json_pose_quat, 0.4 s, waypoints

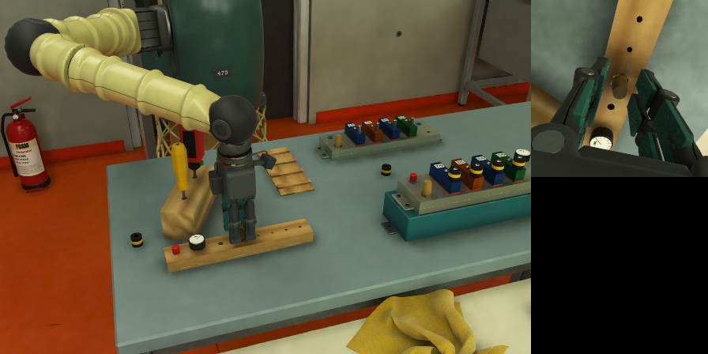R 870 -132 57, 0 0 -100, 100 0 0, 32. Base. Camera 1681 -320 677, -82 25 -52, 30 95 -2
{"arm": {"position": [0.870, -0.132, 0.057], "rotation": [0.003, -0.708, -0.706, 0.000], "gripper": 0.032}, "base": [0.000, 0.000, 0.000]}

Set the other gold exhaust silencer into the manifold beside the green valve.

{"arm": {"position": [0.870, -0.132, 0.053], "rotation": [0.002, -0.708, -0.706, -0.001]}}
